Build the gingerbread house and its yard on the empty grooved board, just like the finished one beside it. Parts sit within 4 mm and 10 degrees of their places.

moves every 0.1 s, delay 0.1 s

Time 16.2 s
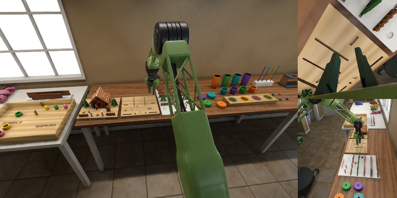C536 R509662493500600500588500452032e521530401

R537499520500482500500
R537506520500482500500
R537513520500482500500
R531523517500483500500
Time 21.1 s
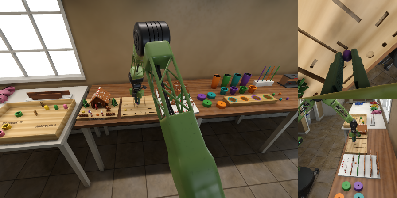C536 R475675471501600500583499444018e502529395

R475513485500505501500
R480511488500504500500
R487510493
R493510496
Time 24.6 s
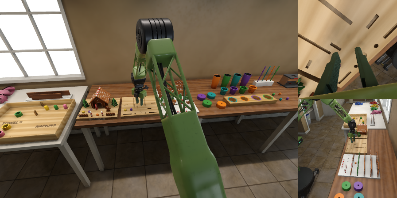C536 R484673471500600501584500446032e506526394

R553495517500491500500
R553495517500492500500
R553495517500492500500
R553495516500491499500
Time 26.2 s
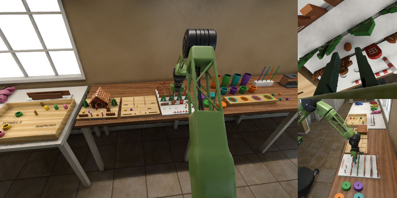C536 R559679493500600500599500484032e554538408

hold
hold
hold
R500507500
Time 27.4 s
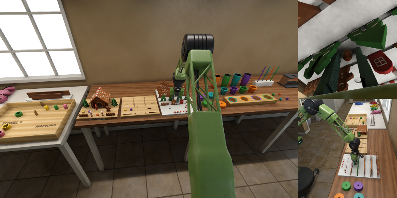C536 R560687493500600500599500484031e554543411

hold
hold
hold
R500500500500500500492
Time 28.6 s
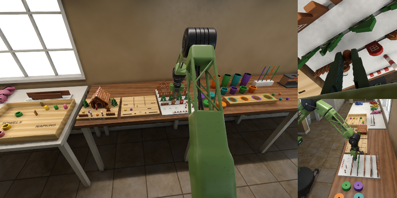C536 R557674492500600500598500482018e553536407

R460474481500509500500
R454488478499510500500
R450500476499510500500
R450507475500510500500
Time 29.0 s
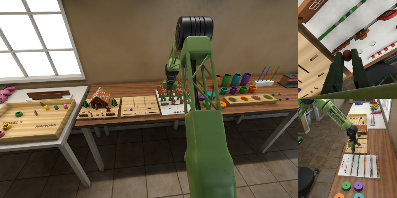C536 R540665484500600500595500468018e543525399

R451510475500511500500
R451513476500511500500
R451513476500511500500
R451513476500511501500
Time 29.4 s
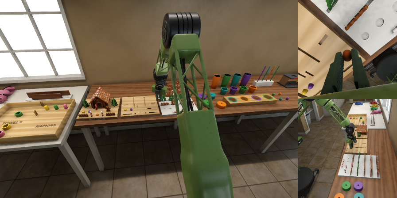C536 R518670473501600500589500454018e529522395

R451514477499511501500
R452514477499510500500
R456513478500508500500
R461512480500507500500
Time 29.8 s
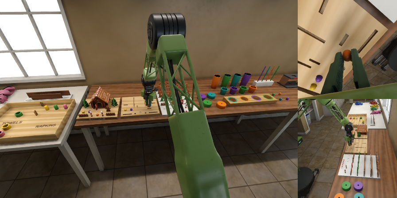C536 R497676463501600500580499440018e515522393

R468511485500506501500
R475511488500505501500
R485511492
R492510496500501500500
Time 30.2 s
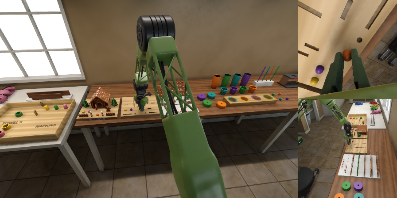C536 R484681457500600500575500434018e505524392

R497506499
hold
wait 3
R500501500
R500502500
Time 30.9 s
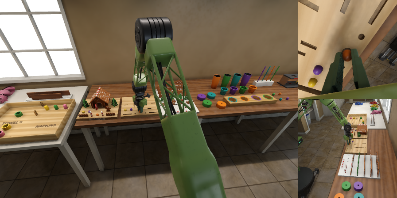C536 R483683456500600500575500433018e503525393

R500504500
R500505500
R500505500
R500503500
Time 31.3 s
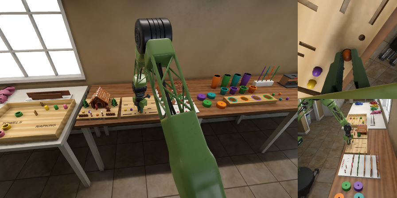C536 R483684456500600500575500433018e503526393

hold
hold
hold
R500500500500500500514
hold
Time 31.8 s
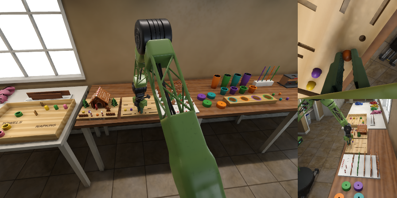C536 R483685456500600500575500434018e503527394

hold
hold
hold
hold
R500494500
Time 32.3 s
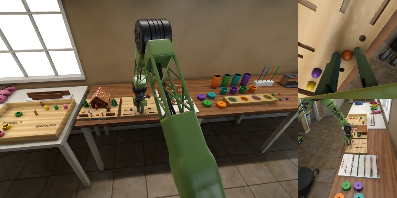C536 R483685456500600500575500434032e503527394

R501487501500500500490
R510483504500502500500
R521484509500505500500
R533487513500509500500
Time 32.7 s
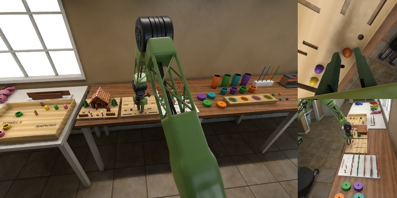C536 R485681457500600500574500433025e505524392

R540491516500512500500
R545493519500514500500
R547493520500515500500
R548494520500515500500
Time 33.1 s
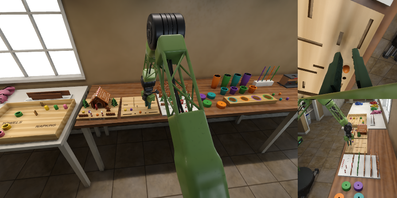C536 R501676464500600500562500421022e516522393

R548495520500516500500
R547495520500516499500
R547495520500516499500
R547496519500516500500
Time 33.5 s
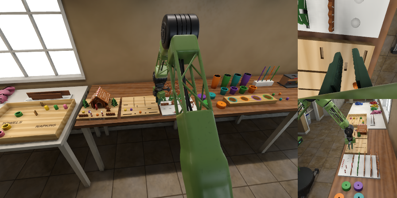C536 R522673472500600500542500409022e530523397

R546496519500515500500
R541496517500512500500
R536498515500510499500
R530499513501509499500
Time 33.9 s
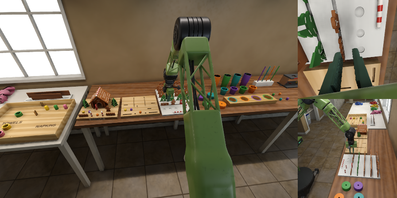C536 R541672480500600499521500402022e542526399

R524501510501507500500
R518502507500504500500
R511503505500502500500
R504503503
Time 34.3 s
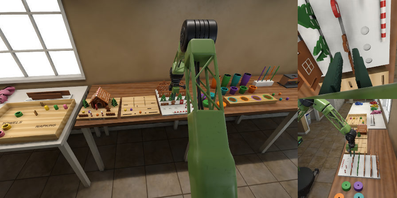C536 R552672484500600500511500401022e549528401

R502501501
hold
hold
R500507499
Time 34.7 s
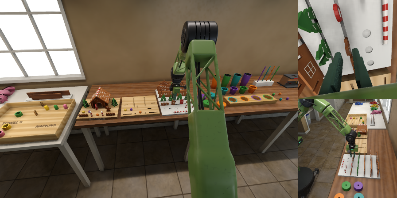C536 R553673485500600500510500400022e550529402

R500515499
R500522500
R500524499
R500521499
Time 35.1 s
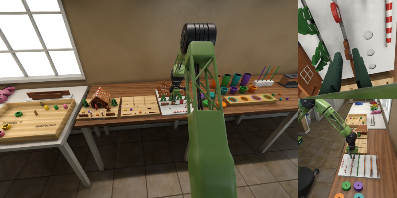C536 R553678485500600500510500400022e550532404

R500514500
R500506500
R500503500
hold
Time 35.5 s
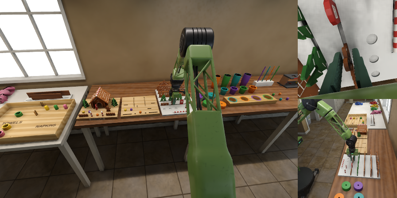C536 R553684485500600500510500400022e550536407

R500500500500500500478
hold
hold
hold
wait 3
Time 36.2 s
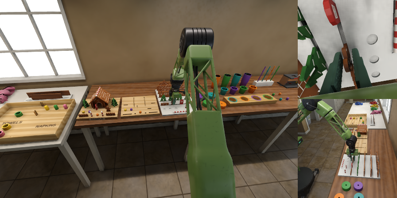C536 R553685485500600500510500400017e550536407

hold
hold
hold
R500493500
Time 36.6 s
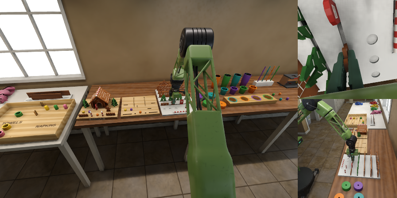C536 R553685485500600500510500400007e550536407

R500486500
R497477499
R492473498
R481472494
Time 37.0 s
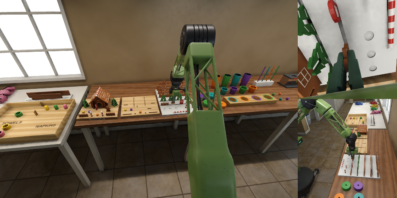C536 R553678485500600500510500400007e550533404

R469477490
R458486487
R454495485
R452502485
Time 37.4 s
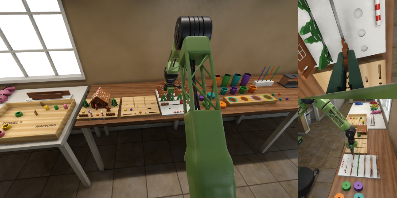C536 R538669480500600500510500401007e542525399

R452505485
R454508485
R456509486
R460509488
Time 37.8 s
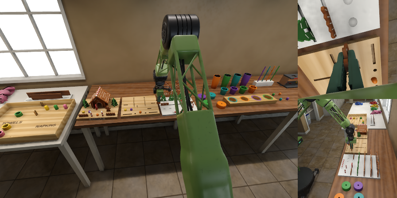C536 R518672474500600500510500400007e529523396

R465509489
R473508491
R479507493
R486508496
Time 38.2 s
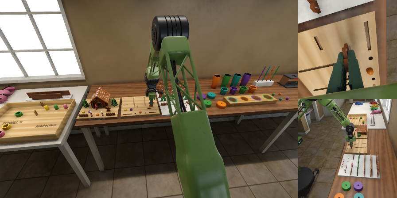C536 R504675470500600500510500400007e519524396

R493508498
R498505499
hold
hold
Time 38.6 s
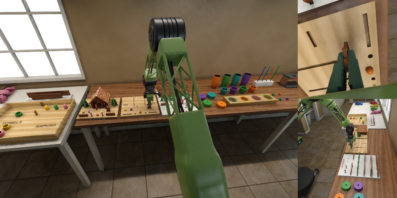C536 R501678469500600500510500400007e516526397

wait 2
R500501500
R500502500
R500504500
R500505500
R500506500
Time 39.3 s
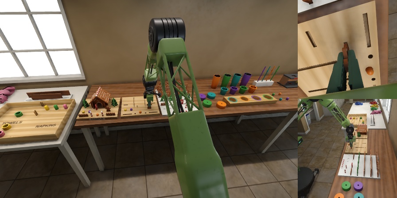C536 R501679469500600500510500400007e516526397

R500506500
R500505500
R500503500
hold
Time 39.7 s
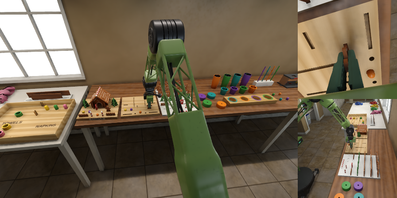C536 R501681469500600500510500400007e516528398

hold
R500500500500500500515
hold
hold
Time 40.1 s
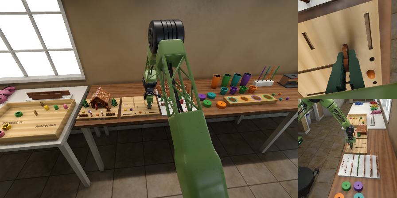C536 R501682469500600500510500400014e516528398

hold
hold
hold
R500492500
R500484500
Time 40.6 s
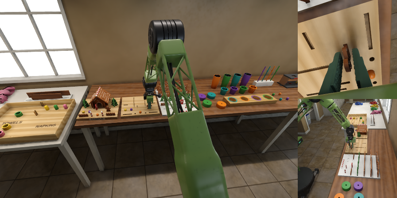C536 R501681469500600500510500400022e516528398

R501474500
R504470502
R519476508
R535490515
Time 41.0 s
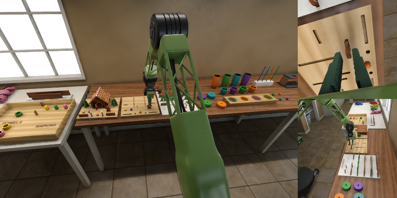C536 R503670470500600500510500401022e518522394

R544504520
R545510519
R542514518
R537515516
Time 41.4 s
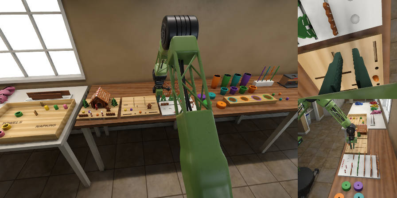C536 R521672477500600500510500400022e528524397

R529513513
R523512511
R516510507
R510508504
